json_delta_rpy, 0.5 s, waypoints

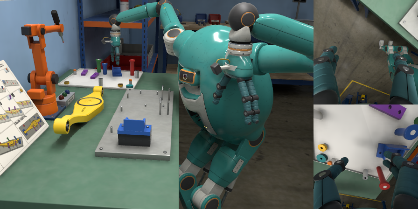R 218 -705 915, -1 1 -100, -16 -99 -1, 84, tips 0 -51 145, 12 50 147, -12 50 147. L 300 466 1034, -1 -1 -100, 0 -100 1, 126, tips 0 75 145, 12 -74 147, -12 -74 147. Base. Camera 842 1087 1330, -42 -84 -34, -90 44 3

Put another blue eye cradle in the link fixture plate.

{"right": {"position": {"x": -32.9, "y": -97.7, "z": -4.4}, "rotation": {"roll": -0.6, "pitch": -0.2, "yaw": -7.9}, "grip": 0.67, "thumb": {"thumb_x": 0.0, "thumb_y": 0.2, "thumb_z": -0.1}, "index": {"index_x": 0.0, "index_y": 0.8, "index_z": -0.1}, "middle": {"middle_x": 0.0, "middle_y": 0.8, "middle_z": -0.1}}, "left": {"position": {"x": 0.3, "y": -0.3, "z": 0.3}}, "base": {"forward": 0.0, "left": -0.1, "turn_left": 0.0}}
